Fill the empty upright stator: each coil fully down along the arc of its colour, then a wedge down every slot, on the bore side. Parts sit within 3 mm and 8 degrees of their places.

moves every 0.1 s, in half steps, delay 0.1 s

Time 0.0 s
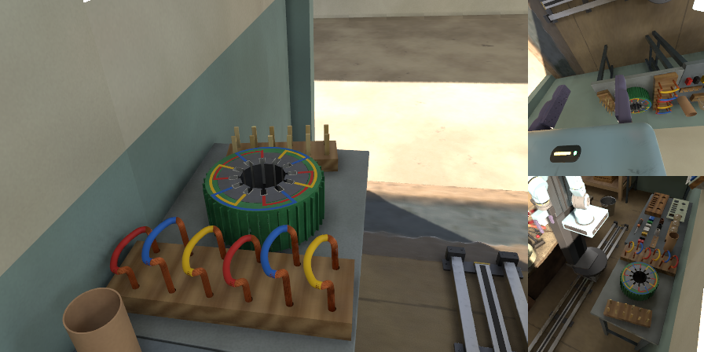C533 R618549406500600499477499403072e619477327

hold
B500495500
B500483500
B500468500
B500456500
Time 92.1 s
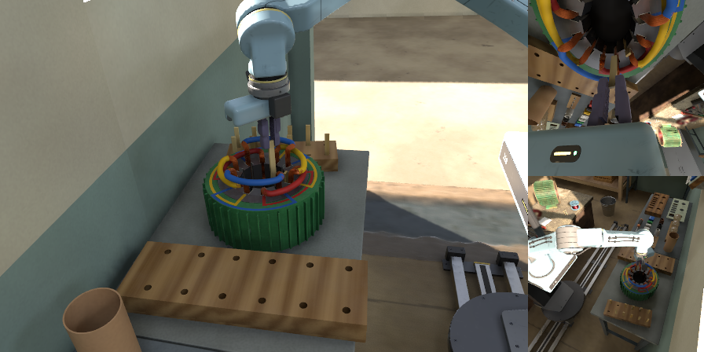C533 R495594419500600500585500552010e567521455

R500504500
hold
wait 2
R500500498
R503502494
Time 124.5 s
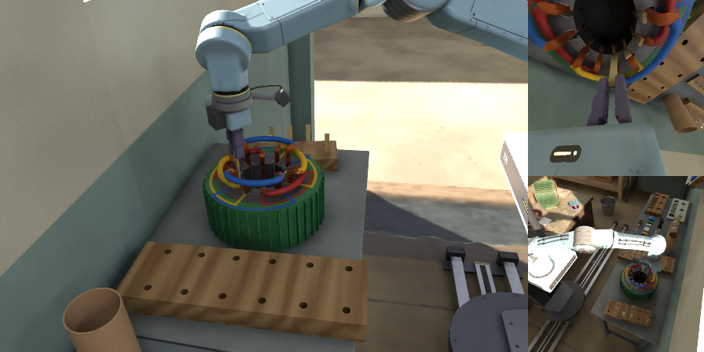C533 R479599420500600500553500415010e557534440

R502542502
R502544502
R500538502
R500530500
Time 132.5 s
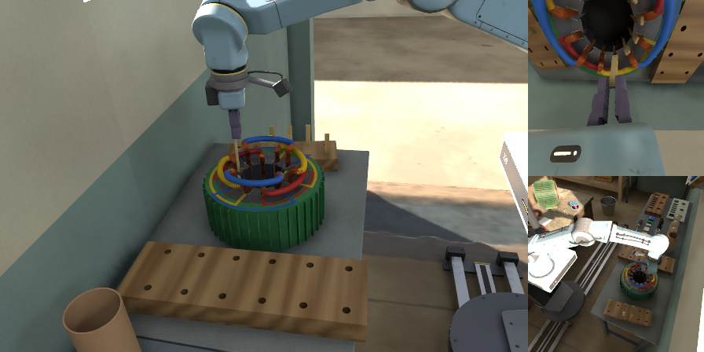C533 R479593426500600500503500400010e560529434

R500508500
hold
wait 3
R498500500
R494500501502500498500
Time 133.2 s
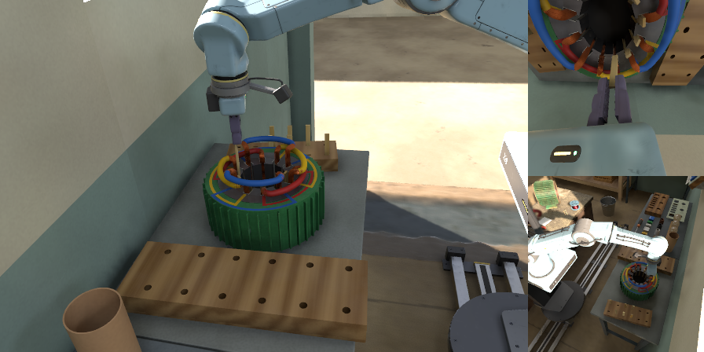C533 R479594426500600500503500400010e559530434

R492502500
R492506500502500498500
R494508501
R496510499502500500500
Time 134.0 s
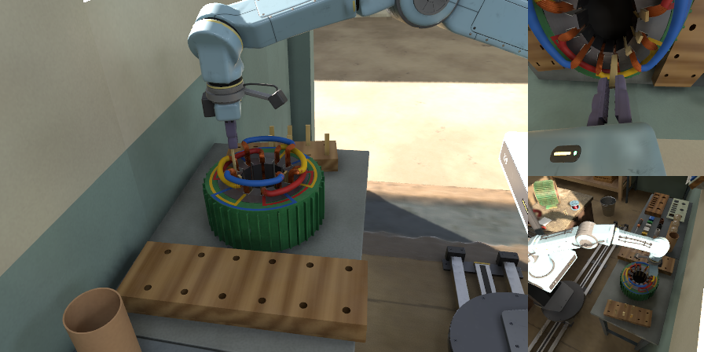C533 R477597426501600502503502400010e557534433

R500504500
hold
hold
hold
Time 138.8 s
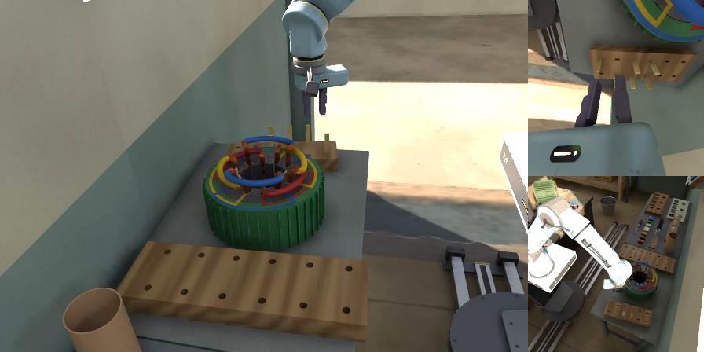C533 R517601464500600500401500487022e581502443

R521550520500522500500
R508546510500508500500
R502534502
R500518500500500500500
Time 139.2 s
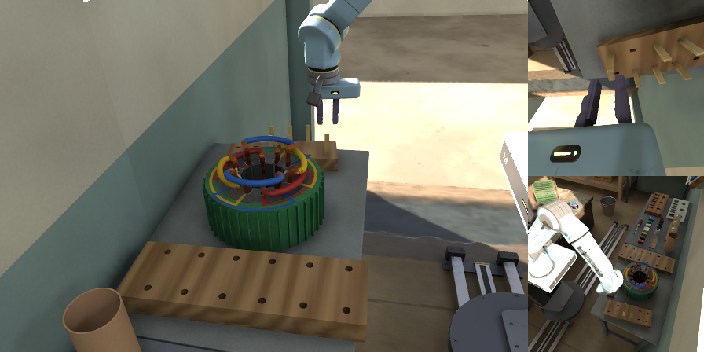C533 R523610470500600500400500507022e579504445

R500506498
hold
hold
R500500500
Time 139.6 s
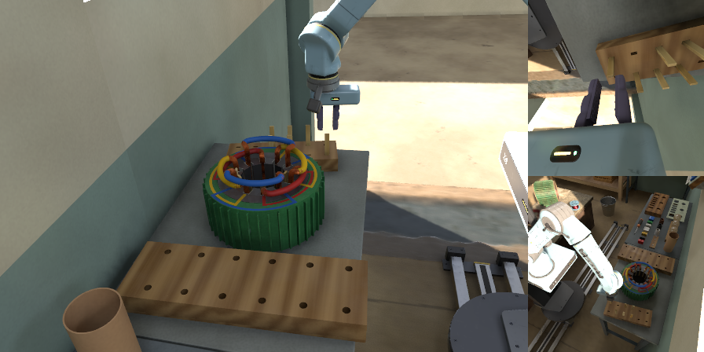C533 R523613470500600500400500508022e578505445

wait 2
R502508502
R502518502500500498500
R502526500
R502528500
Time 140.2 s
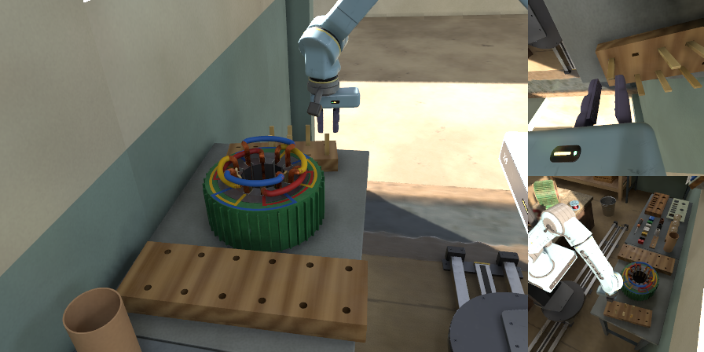C533 R523615470501600500400501507022e577506445

R506520501
R506512501
hold
hold
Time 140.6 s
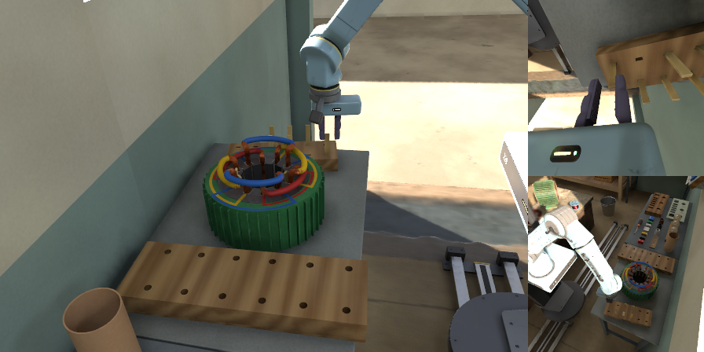C533 R524619470501600500400501507022e575508446

R500500500500498500478
hold
hold
hold
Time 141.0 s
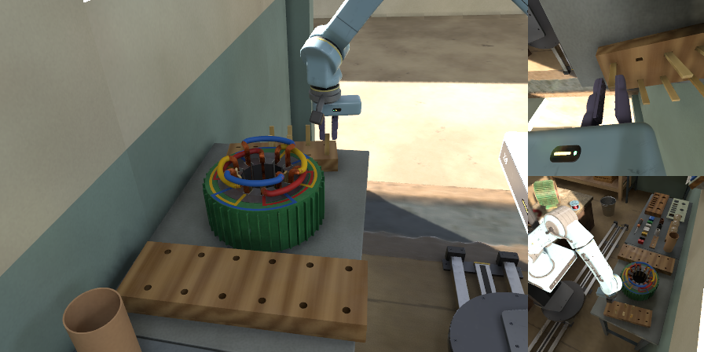C533 R524619470501600500400501507011e575508446

hold
hold
hold
hold
R500484500
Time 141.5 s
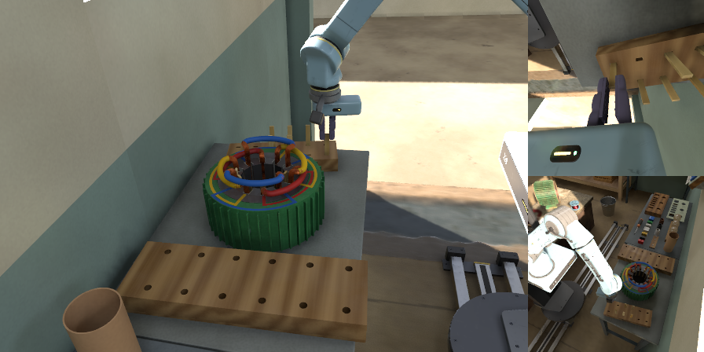C533 R524619470501600500400501507010e575508446

R500464500
R500440500
R498422498
R495410493500496500500
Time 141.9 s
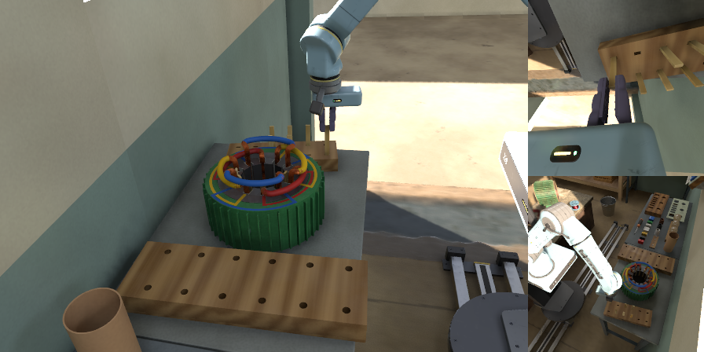C533 R524612470501600500400501507010e578505445

R486406487500490500500
R465420471500476500500
R444438451500460500500
R425446435500446500500
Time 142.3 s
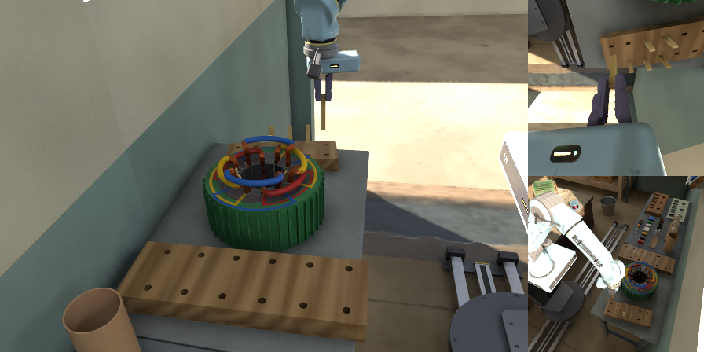C533 R520592467501600500400501497010e585498442

R416448427500438500500
R411460424500436500500
R407474421500434500500
R409488422500434502500
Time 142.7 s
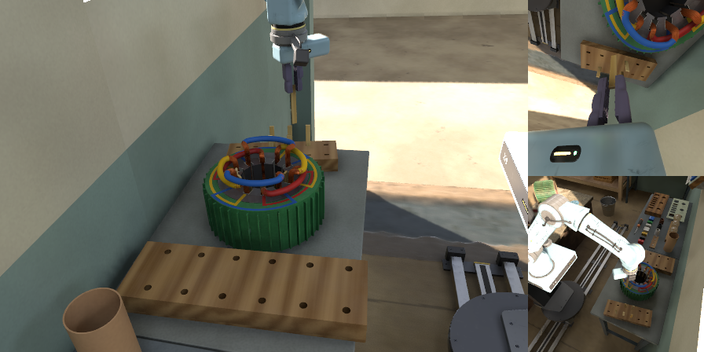C533 R503581452501600501411501455010e579503439

R416498427498438502500
R426508437498446502500
R440520450500456500500
R461538468500472500500
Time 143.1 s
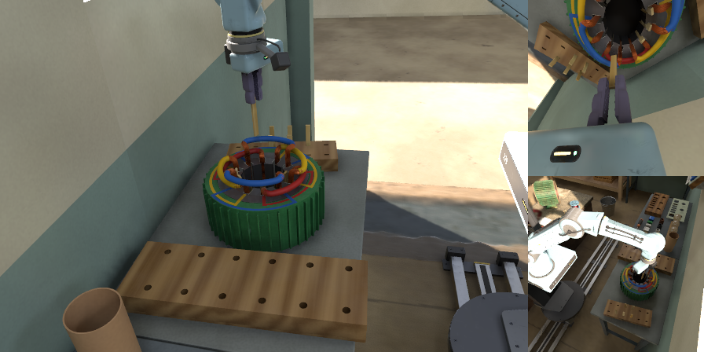C533 R485580436501600500441500420010e566519435

R479554484500486502500
R491554496500494502500
R498544500
R500528500
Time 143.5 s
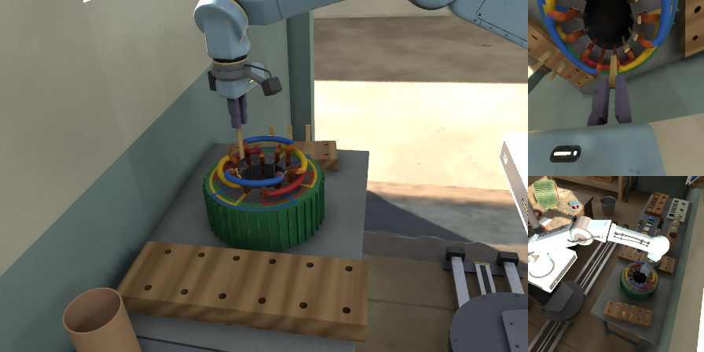C533 R479590431500600500453500412010e560528434

R500514500
R500506500
hold
hold
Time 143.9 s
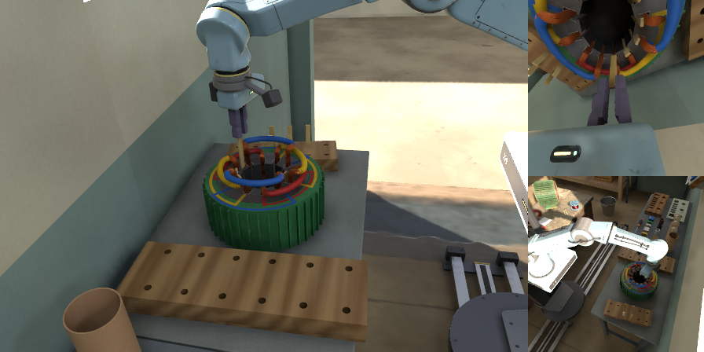C533 R479594431500600500453500412010e560529434

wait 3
R497502504
R493506505
R493508505
R493508503
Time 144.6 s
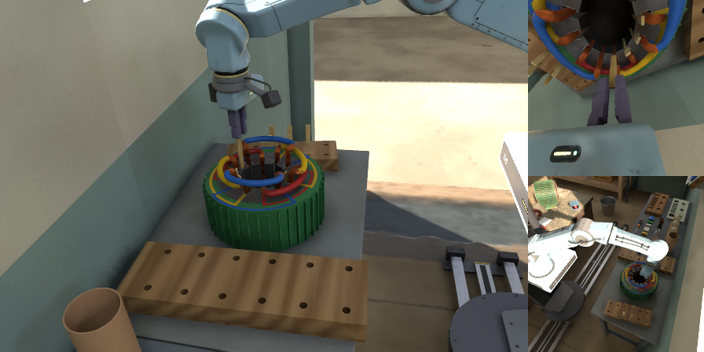C533 R479595432500600500453500412010e559530434

R496508501
R498510500
R500508500
R502508500
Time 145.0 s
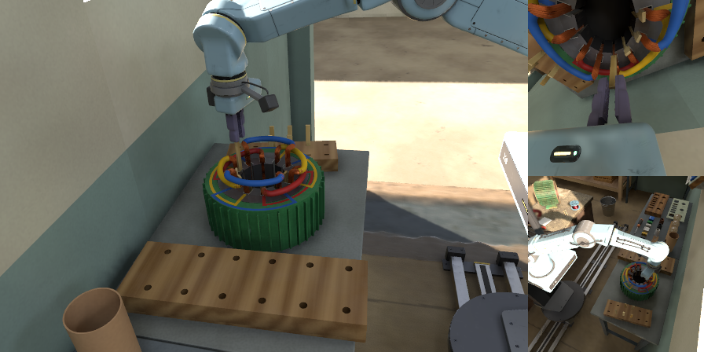C533 R478597432500600500453500412010e558532434

hold
R500504500
hold
hold
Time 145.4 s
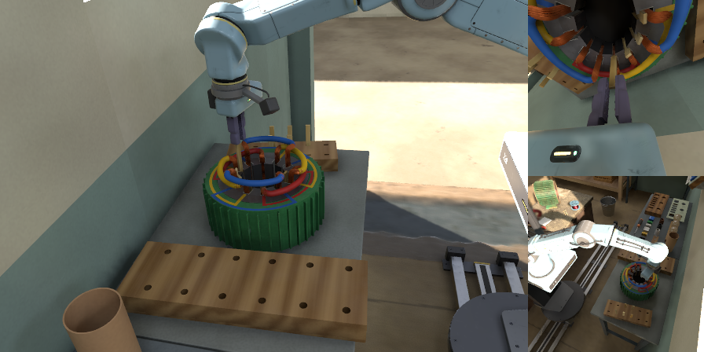C533 R478598432500600500453500412010e558532434

hold
hold
hold
R500508500
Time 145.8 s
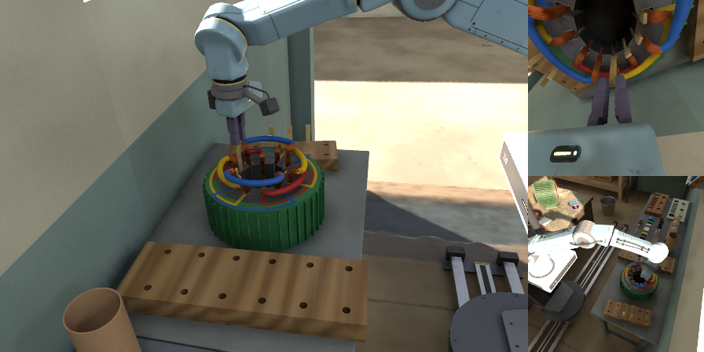C533 R478598432500600500453500412010e558532434

R500518500
R500534500
R502544498
R502544498
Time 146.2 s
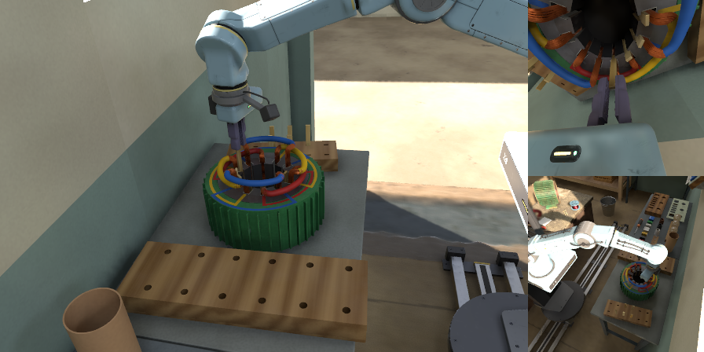C533 R478602432500600500453500412010e558533434

R500538500
R500530500
R500520500
R500510500
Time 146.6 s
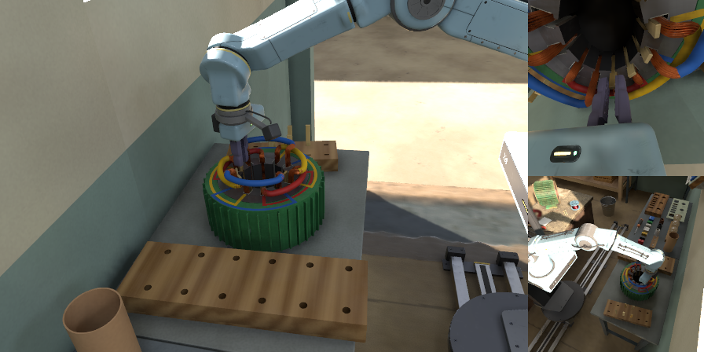C533 R478611432500600500453500412010e556536434

R500508500
hold
hold
hold
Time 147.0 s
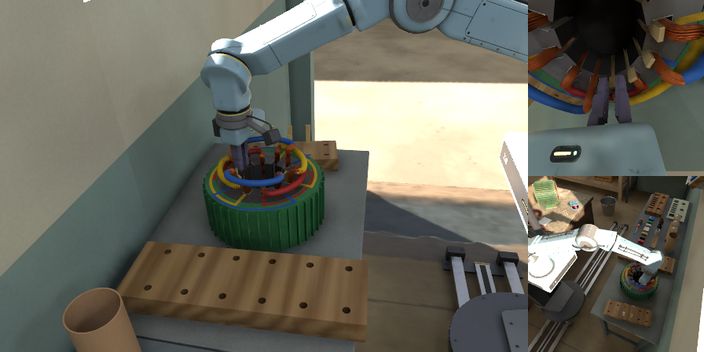C533 R478612432500600500453500412010e556537434

R500500500500500500510
R498500498500500500505
hold
hold
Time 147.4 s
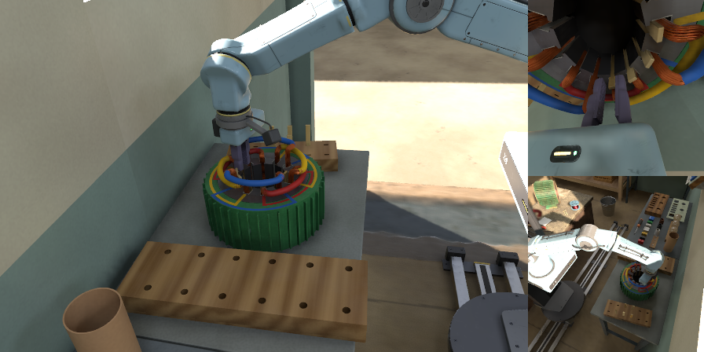C533 R478612432500600500453500412015e556537434

hold
hold
hold
hold
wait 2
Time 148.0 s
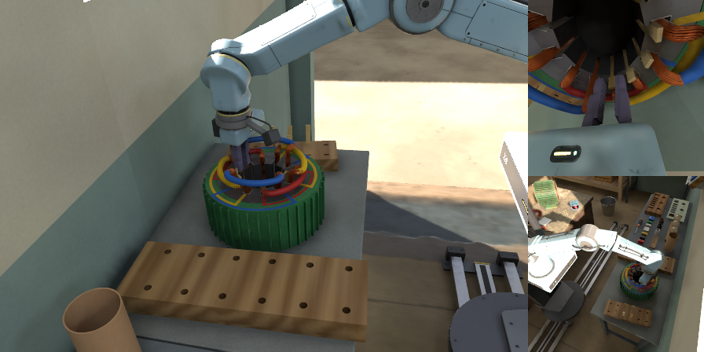C533 R478612432500600500453500412015e556537434

hold
hold
hold
hold
hold
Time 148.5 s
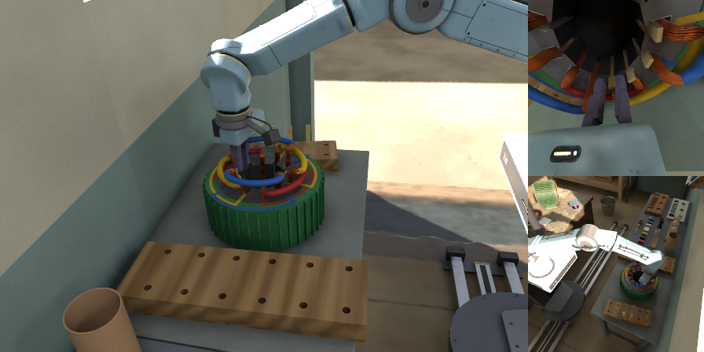C533 R478612432500600500453500412015e556537434

hold
hold
hold
hold
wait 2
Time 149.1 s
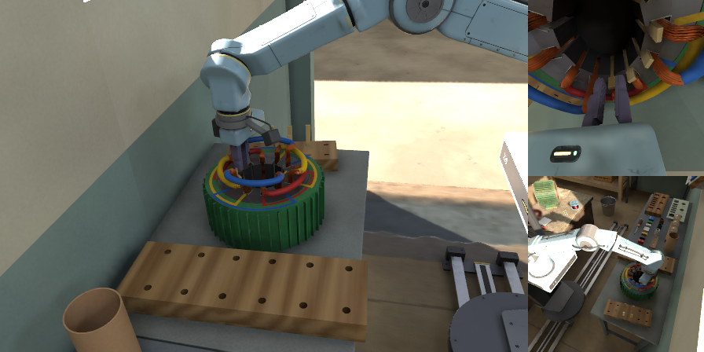C533 R478612432500600500453500412015e556537434

R500498500
R500484500
R502466500
R504448503500502500500
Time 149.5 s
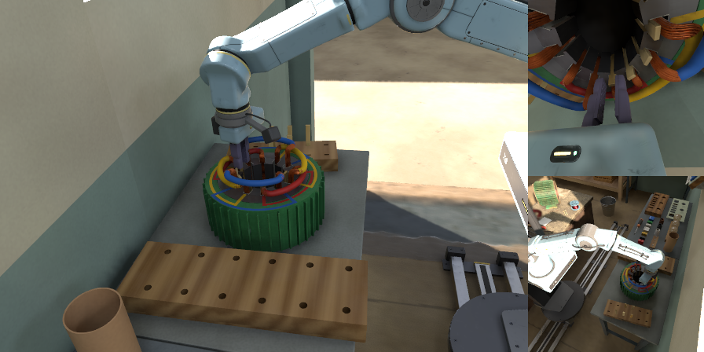C533 R478610432500600500453500412015e556536434

R506440509500506500507
R521456530500518500500
R537476554500534500500
R554492579500550500500
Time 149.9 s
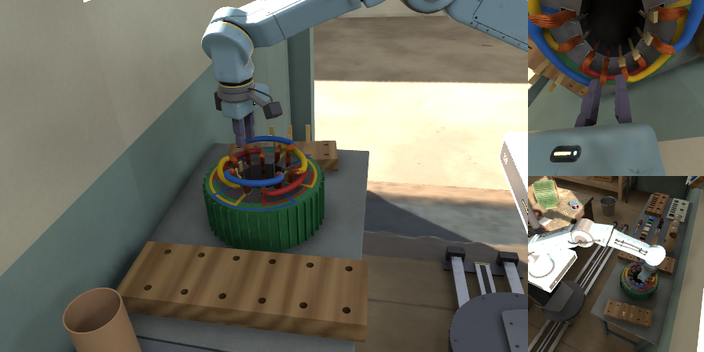C533 R481600436500600500444500417022e560529435

R567500596500562500500
R574504606500568500500
R572504605500570498500e537454542
R572504605498568498500e535462541
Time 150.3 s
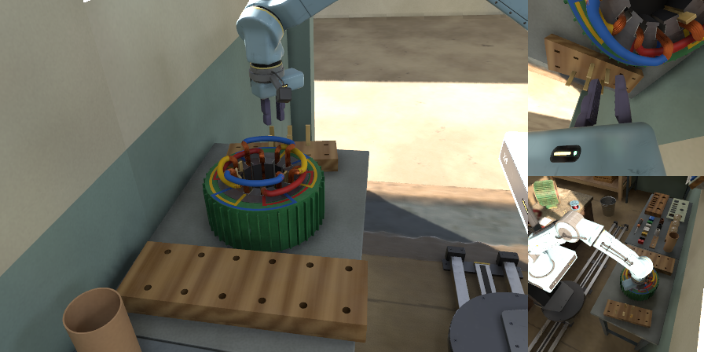C533 R495600457500600501413500451022e568516442

R572504605498566500500
R563514587500556500500
R550528570500546500500
R530546544500530498500
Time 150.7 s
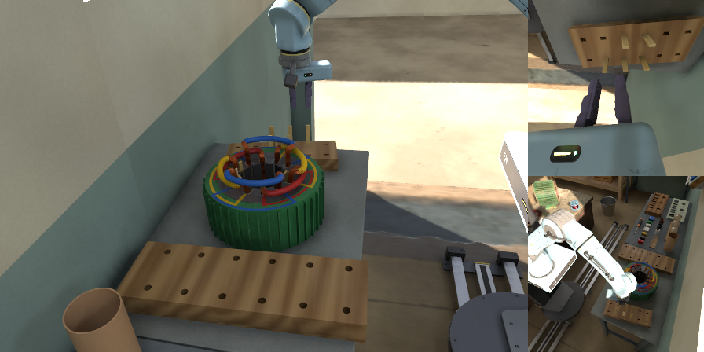C533 R510602478500600500400500496022e575509450

R518554526500516498500
R507544507
R502526502
R498510500
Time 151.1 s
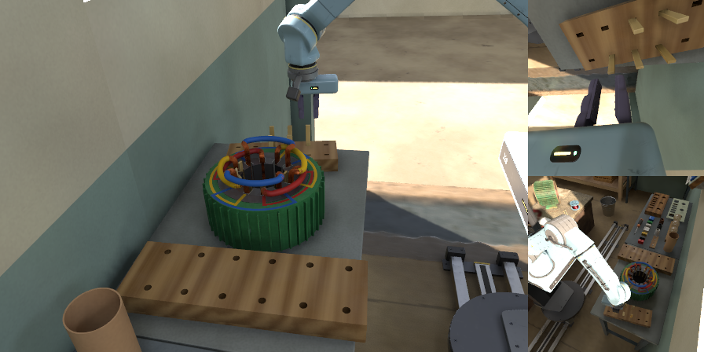C533 R513612483501600500400501507022e573512453

hold
hold
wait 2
R502506500
R502516500
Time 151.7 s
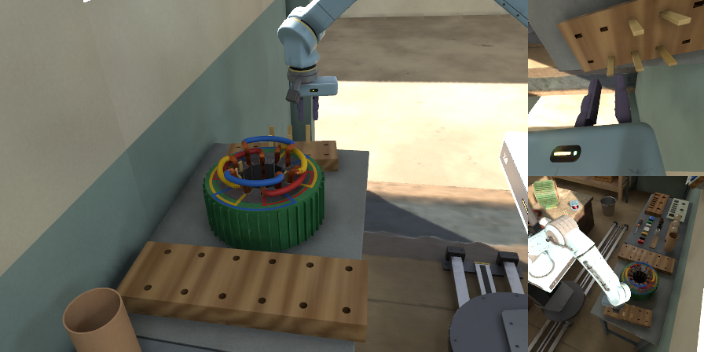C533 R513613483501600500400501507022e572513453

R502524500500500502500
R502528500
R504522501
R502516500
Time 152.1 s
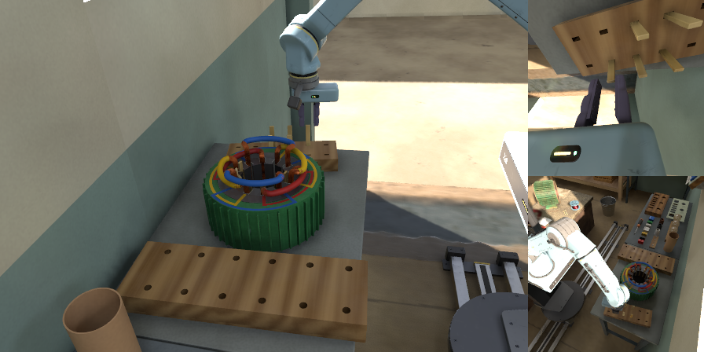C533 R514617483500600500400500507022e571515454

R502508500
R502504500
hold
hold
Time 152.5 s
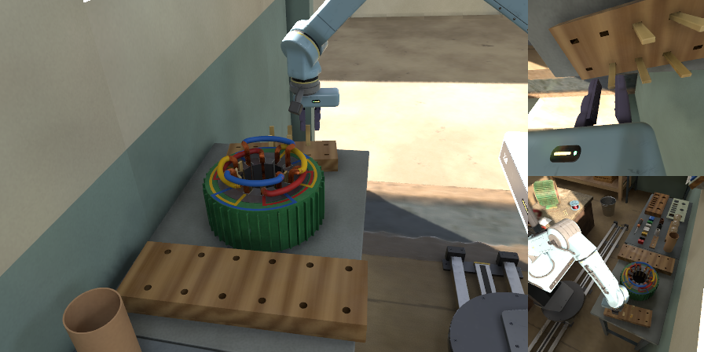C533 R514619483500600500400500507022e570515455

R500500500500500500478
hold
hold
hold
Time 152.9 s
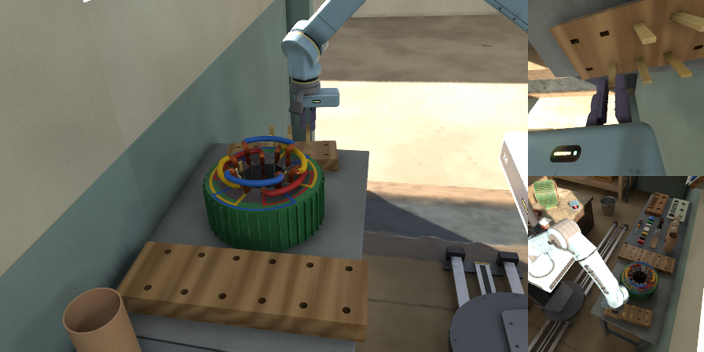C533 R514619483500600500400500507011e570515455

hold
hold
hold
hold
R500484500
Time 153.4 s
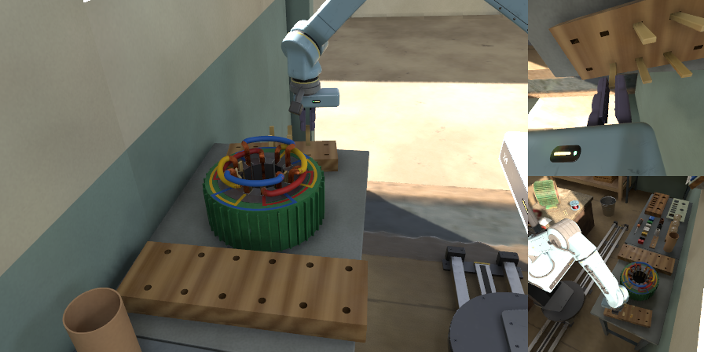C533 R514619483500600500400500507010e570515455

R500464500
R502440500
R500422498
R495410493500498500500
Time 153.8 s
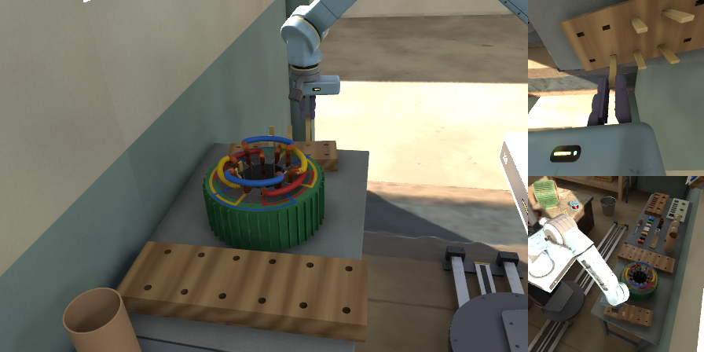C533 R514610483500600500400500507010e573512453

R487406481500494500500
R472420456500484498500
R454440430500474498500
R439450411500466500500
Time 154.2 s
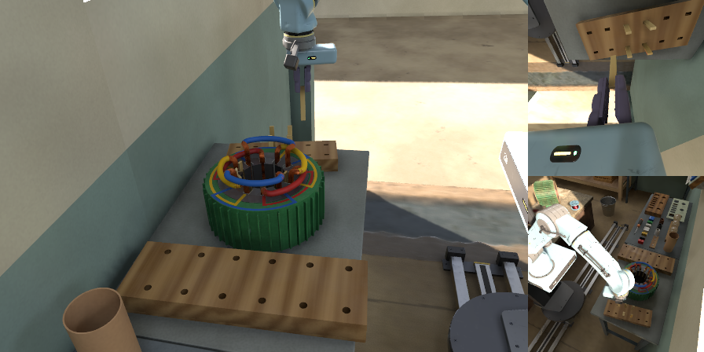C533 R510591476500600500400500498010e579505449

R437454405500464500500
R433460400500462500500
R432470398500462500500
R433482400500462500500
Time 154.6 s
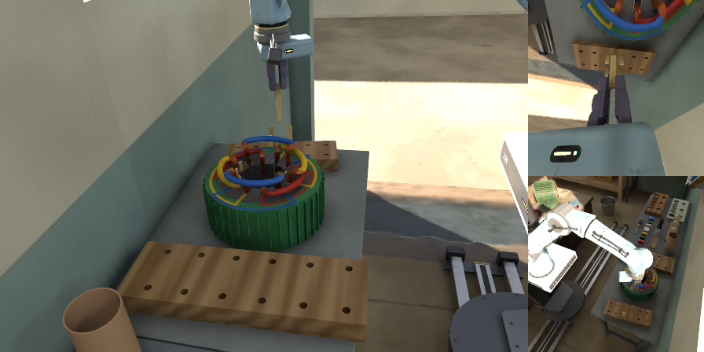C533 R496582455500600500404500471010e574508442

R436498407500464502500
R452524430500474502500
R468544453500482500500
R484556479
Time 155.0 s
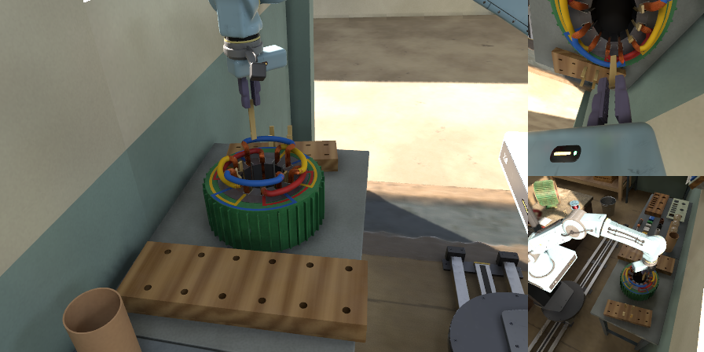C533 R484584437500600500414500449010e566519434

R495556495
R500540500500500502500
R500522500
R500508500
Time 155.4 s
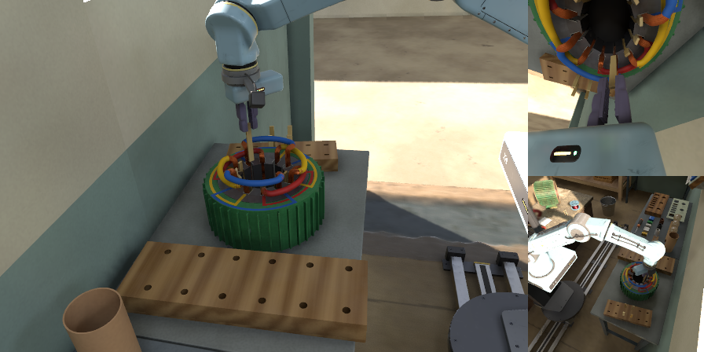C533 R483594435500600500415500447010e563524433

hold
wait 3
R500502502
R497504506
R497504507
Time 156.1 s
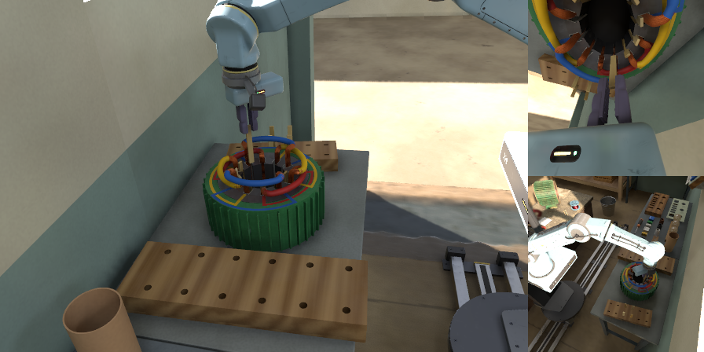C533 R483594435500600500415500447010e563524433

R497504507498498500500
R497506506
R497510506
R497510504
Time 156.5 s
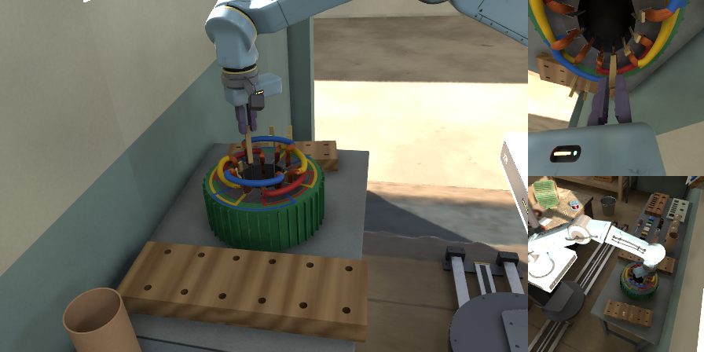C533 R482595437500600499415500447010e562525435

R498510502
R500508500
R500508500
hold
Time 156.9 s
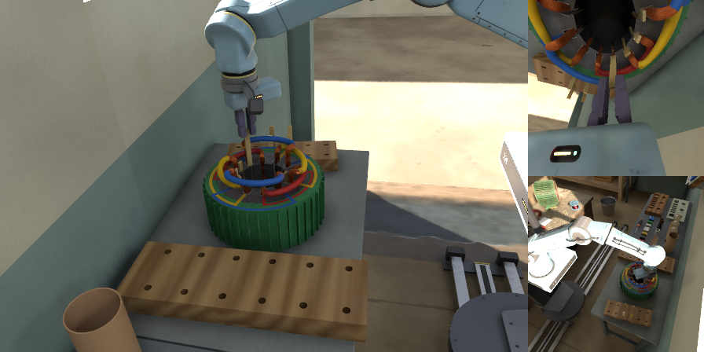C533 R482598437500600499415500447010e561526435

R500502500
hold
hold
R500508500
R500520500
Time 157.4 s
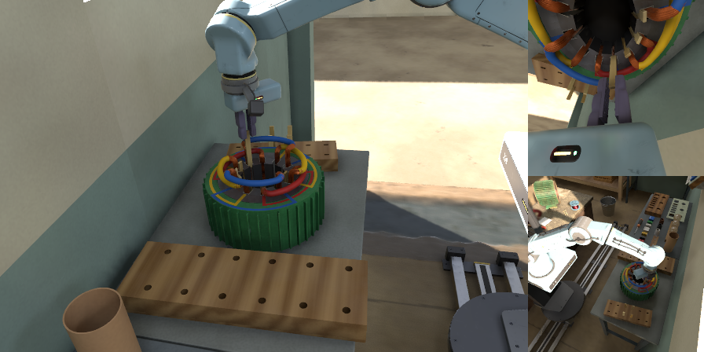C533 R482598437500600499415500447010e561527435

R500534498
R500542498
R500544498
R500540500
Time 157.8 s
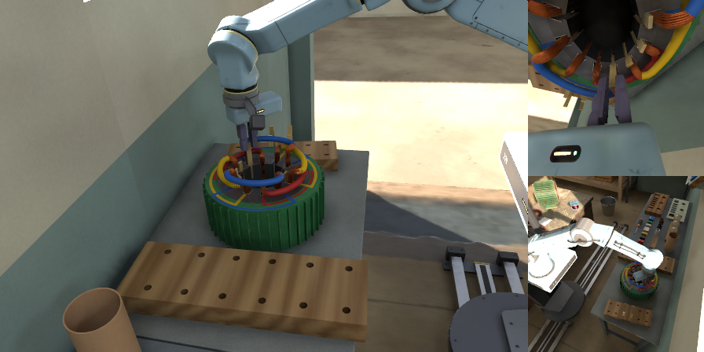C533 R482606437500600499415500447010e560529435

R502530500
R502520500
R500512500
R500508500
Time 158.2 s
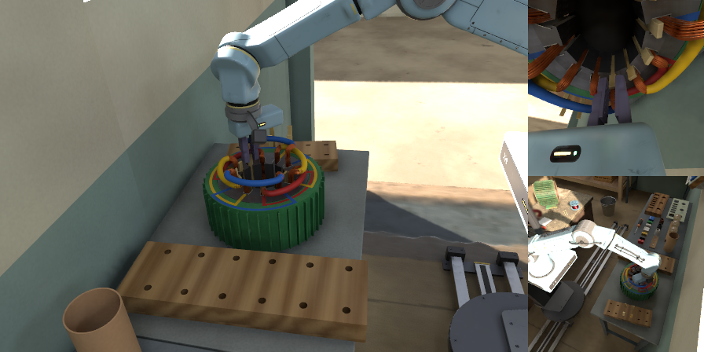C533 R482612437500600499415500447010e559531435

hold
hold
R500500500500500500510
R498500500500500500505
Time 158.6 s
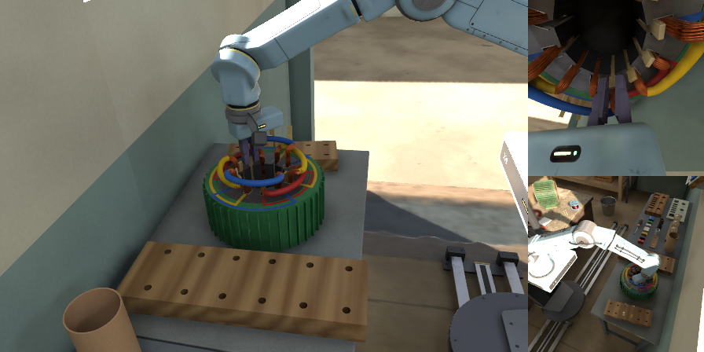C533 R482612437500600499415500447010e558532434

hold
hold
hold
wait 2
R500484500
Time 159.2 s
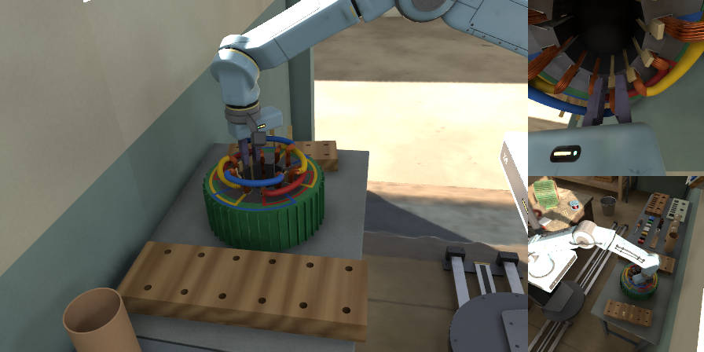C533 R482612437500600499415500447015e558532434

R500466500
R502446502500502500500
R506442509500506498507
R520454534500518500500
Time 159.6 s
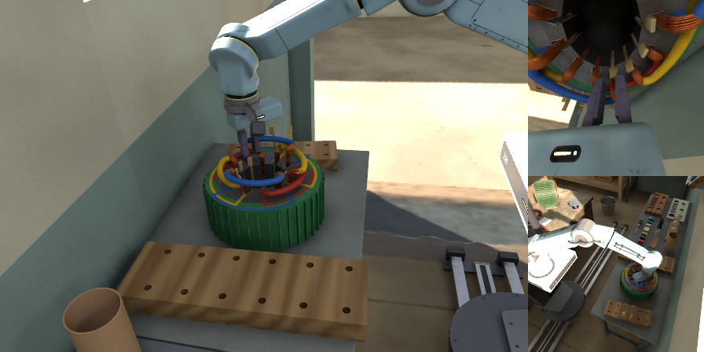C533 R482606437500600499415500447015e560529434

R533476561500530500500
R548494589500544500500
R556504600500552498500
R560508605500554498500
